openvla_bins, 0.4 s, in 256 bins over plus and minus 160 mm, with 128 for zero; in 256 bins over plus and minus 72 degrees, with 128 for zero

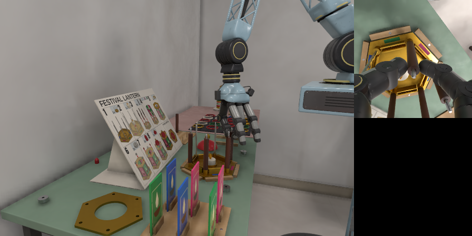R 194 51 820, 4 99 16, 41 13 -90, 14, tips 0 -20 175, 30 95 177, 0 18 178, -30 95 177. Camera 357, 0 -98 -21

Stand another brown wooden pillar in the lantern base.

125 96 124 128 127 128 53 128 119 128 128 141 121 128 138 128 128 141 121
